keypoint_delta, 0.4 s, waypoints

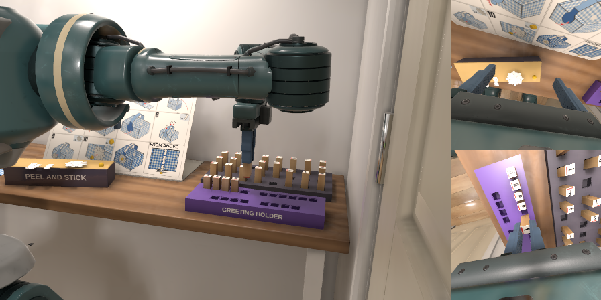R 57 240 841, 1 100 1, 28 -1 96, 15. L -321 204 988, 0 100 -1, 97 0 -24, 110. Base. Camera 353, 1 26 97, 100 -3 0

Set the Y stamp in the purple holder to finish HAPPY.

R496506498504501513494501484 L500500499500501502500500502 B500500500
